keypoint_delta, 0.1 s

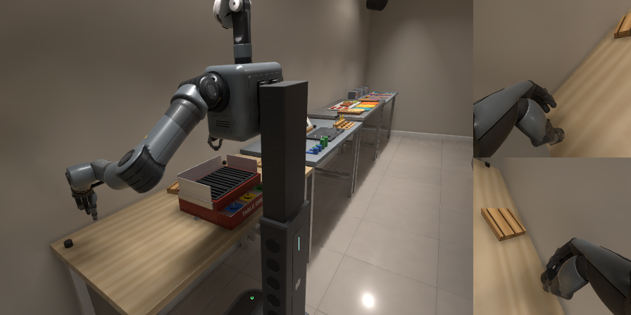R -158 483 1599, 0 100 0, -100 0 3, 21, tips 16 28 124, 25 65 125, 6 66 124, -14 43 57. L -582 504 880, 0 100 0, 63 0 -78, 43, tips 17 -17 124, 26 -76 125, 6 -76 125, -13 -40 67. Base. Camera 656, -2 33 94, 100 6 0

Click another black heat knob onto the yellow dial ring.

R500506500485500501514500499t502517495i499491498m500493497r500500499 L452515493501500507498500492t500499500i500501500m500501500r500501500 B500500500
